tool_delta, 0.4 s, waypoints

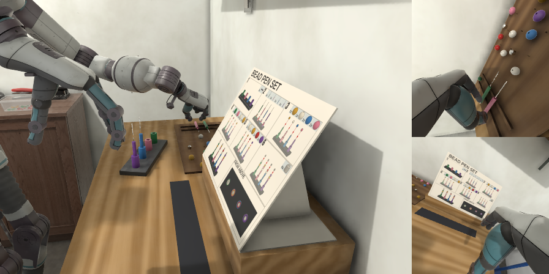R -226 193 499, 0 100 0, 100 0 -1, 119, tips 21 -14 152, 30 130 154, 6 130 155. L -47 422 1305, -8 82 57, -99 1 -15, 14, tips 21 -34 153, 23 -82 155, 9 -55 93. Base. Camera 482, 0 37 93, 100 1 0

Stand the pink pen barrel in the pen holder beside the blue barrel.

R500500500t500500500i500500500 L517499525499500500501t500500500i500500500m500500499 B500500500
